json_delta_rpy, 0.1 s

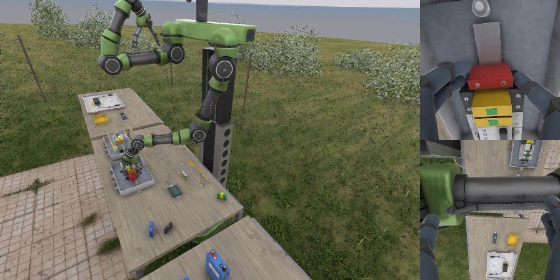R 241 -241 1631, 0 0 -100, 100 0 0, 126, tips 0 -75 146, 12 74 147, -12 74 147. L 522 -51 936, -3 -2 -100, 94 -34 -2, 56, tips 0 38 145, 12 -31 146, -12 -39 147. Base. Camera 814 943 1800, -58 -62 -54, -75 66 4

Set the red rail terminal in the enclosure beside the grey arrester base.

{"left": {"position": {"x": -1.5, "y": 0.2, "z": 5.9}, "rotation": {"roll": 0.1, "pitch": 0.1, "yaw": 0.1}, "grip": 0.55}}
